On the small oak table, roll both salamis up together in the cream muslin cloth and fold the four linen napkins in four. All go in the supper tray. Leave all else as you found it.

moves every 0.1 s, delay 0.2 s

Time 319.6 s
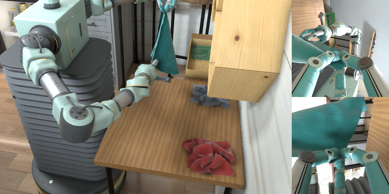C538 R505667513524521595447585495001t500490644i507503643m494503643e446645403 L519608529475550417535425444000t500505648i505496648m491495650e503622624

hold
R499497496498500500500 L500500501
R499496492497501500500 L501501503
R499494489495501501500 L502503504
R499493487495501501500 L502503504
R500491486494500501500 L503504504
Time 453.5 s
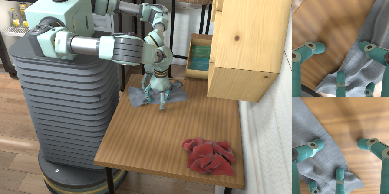C538 R514711508500600501422500438073t500457647i539522646m460522646e482615456 L508711540500600499593500464072t500546647i535480646m460478646e514648610

R499500498t500501500i501501500m498502500 Li500500501m498497500
Rt500507500i492496500m509496500 Lt500494499i491505499m509504500
R499498499499499500500t500512498i484491498m517491498 L499498501500498500500t500489498i484509497m517509498
R499495499499497500500t500514497i480489497m521488497 L499495501t500486498i480511495m521512497
R500492499t500511498 L500492501500497499500t500489498m515509497
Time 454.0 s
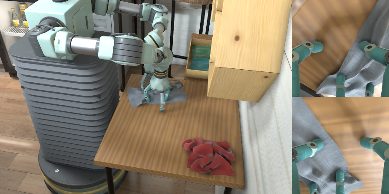C538 R514711507500600500422500438080t500457646i542524646m455525646e482615455 L508711541500600500593500464078t500546647i538478647m456475646e514648610

R500489499t500492502i506504502m495503502 L499489502t500493499i493504499m507504499
R500487498t500486503i513508503m488507503 L498487503t500496501i499501502m501501501
R501485497501498500500t500486502 L497485505500498500500t500511502i518490504m487493503
R503483496501496500500 L496483507500496500500t500514503i519489504m486492503
R505482495500494500500e497489499 L494482509500494500500t500513501
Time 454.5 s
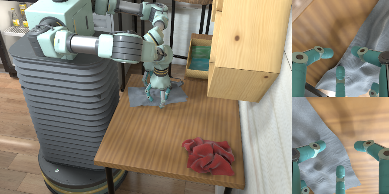C538 R514708506500600500424500435060t500461646i532519646m467519646e482613455 L508708541500600500594500466039t500531644i520488643m475486644e514646611

R506483495500493500500e498489501 L493483511500493500500
R507484495500492500500 L491484511500492500500
R508487497500491500500 L491488510500491500500
R509490498500490500500t500501500i499499500m501499500 L490490509501490500500t500499500i499501500m501501500
R510492501500489499500t500505499i494496499m506497499 L489493507500489500500m501500500
